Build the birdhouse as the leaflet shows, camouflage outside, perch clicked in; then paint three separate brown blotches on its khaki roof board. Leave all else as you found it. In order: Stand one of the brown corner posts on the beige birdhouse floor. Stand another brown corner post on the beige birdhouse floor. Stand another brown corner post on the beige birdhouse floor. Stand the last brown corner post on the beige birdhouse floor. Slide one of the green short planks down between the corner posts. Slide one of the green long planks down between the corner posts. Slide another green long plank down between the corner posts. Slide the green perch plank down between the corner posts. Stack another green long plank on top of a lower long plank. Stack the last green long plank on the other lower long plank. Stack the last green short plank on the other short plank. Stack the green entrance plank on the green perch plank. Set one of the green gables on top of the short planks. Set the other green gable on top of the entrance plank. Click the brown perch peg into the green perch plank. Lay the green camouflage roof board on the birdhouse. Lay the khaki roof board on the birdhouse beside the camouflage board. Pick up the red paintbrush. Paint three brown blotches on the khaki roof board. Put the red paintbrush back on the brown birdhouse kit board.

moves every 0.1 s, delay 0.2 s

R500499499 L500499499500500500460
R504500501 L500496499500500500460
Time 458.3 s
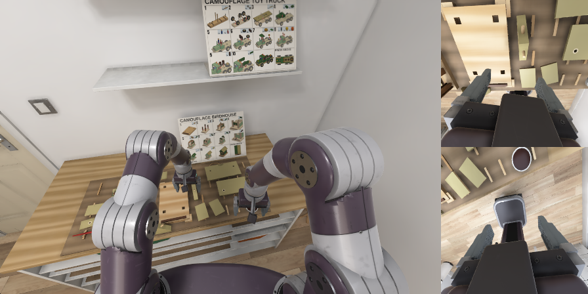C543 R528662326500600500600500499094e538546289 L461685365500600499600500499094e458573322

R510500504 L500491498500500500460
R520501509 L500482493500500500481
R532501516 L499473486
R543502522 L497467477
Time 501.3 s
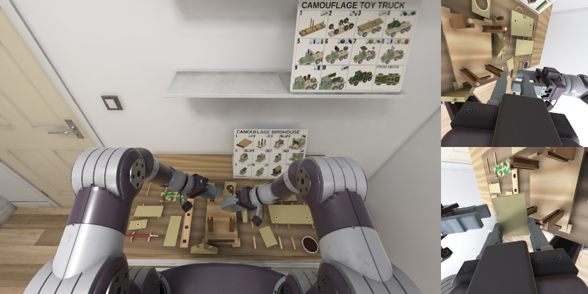C543 R507666334427568509569572510054e548566295 L497655341574566510567426491030e453560294

hold
hold
L501499498
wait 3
L502501499
L506504499
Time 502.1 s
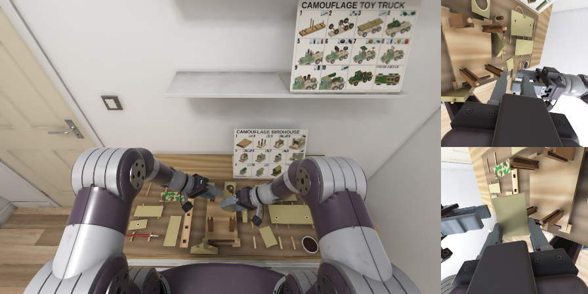C543 R507666334427568509569572510054e548566295 L497655340574566510567426491030e453560294

L510508499500500499500
L514510499
L514511500500500499500
L513510500
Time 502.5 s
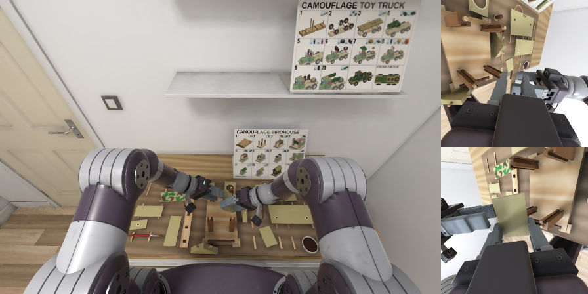C543 R507666334427568509569572510054e548566295 L500658341575566509566426491030e455562296

L509506500
L504503499500500500470
L501501499
hold
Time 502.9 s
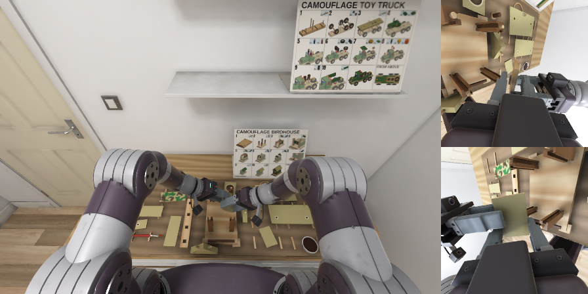C543 R507666334427568509569572510054e548566294 L505661341575565509566425491030e457565298

hold
R499499499500500500519
hold
hold
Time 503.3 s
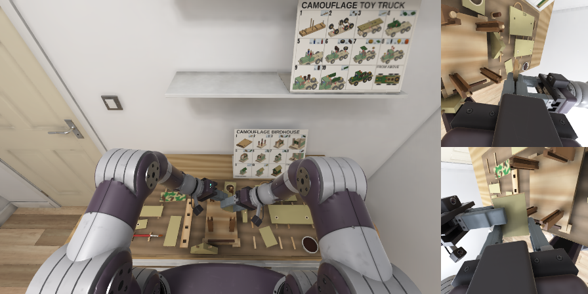C543 R507666334427568509569572510054e548566294 L505662341575565509566425491007e457566299

hold
R501499498
R504496498
R509493499
R520489501 L500499501498498501500
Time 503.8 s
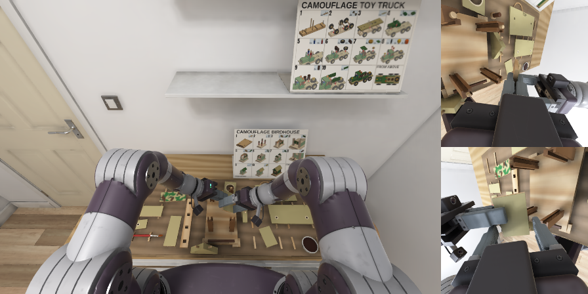C543 R507666333427568509569572510073e548566294 L505662341575565509566425491007e457566299

R530487502 L500500503494495503500
R538489506 L499502507489490507500
R543491509 L497503510485486509500
R541493510 L496503512483482511500
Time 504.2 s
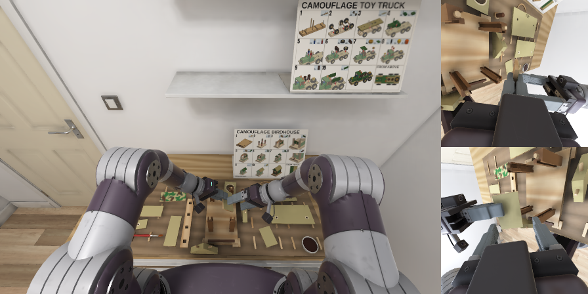C543 R517661335427568510569572510073e552563293 L505662342572568509569427499007e458565299

R535496509 L496504514482478513500
R528498507 L495504516481475514500
R519499504 L495504517481471515500
R509500501 L494504518481468516500
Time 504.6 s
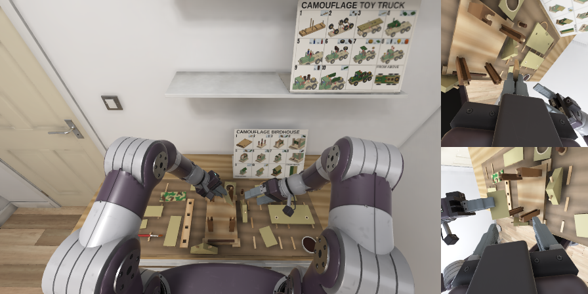C543 R534658339427568509568572510073e562560299 L503664348557582507574445537007e461562302

R503499499 L494503518483467516500
L493503518485466517500
Re503498508 L493503518488464518500
R499500499 L494503518491465518500
